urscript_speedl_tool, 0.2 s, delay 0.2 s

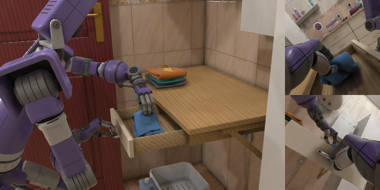R -155 559 1136, 82 51 26, 48 -86 15, 0, tips 16 40 123, 22 50 124, 4 49 124, -13 51 123. L -10 491 1178, 15 87 -46, -26 49 83, 7, tips 18 -40 122, 21 -63 126, 4 -61 126, -13 -56 122. Base. Camera 1268, -2 33 94, 100 5 0

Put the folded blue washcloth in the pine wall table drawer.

speedl(in_tool([0.000, 0.000, 0.000, 0.00, 0.00, 0.00]), a=5) # right
rq_move(255) # right
set_thumb([0.000, 0.000, 0.000]) # right
set_index([0.000, 0.000, 0.000]) # right
set_middle([0.000, 0.000, 0.000]) # right
set_ring([0.000, 0.000, 0.000]) # right
speedl(in_tool([-0.002, 0.047, 0.015, -0.15, -0.01, 0.01]), a=5) # left
rq_move(255) # left
set_thumb([0.000, 0.000, 0.000]) # left
set_index([0.000, 0.000, 0.000]) # left
set_middle([0.000, 0.000, 0.000]) # left
set_ring([0.000, 0.000, 0.000]) # left
set_base([0.000, 0.000, 0.00])
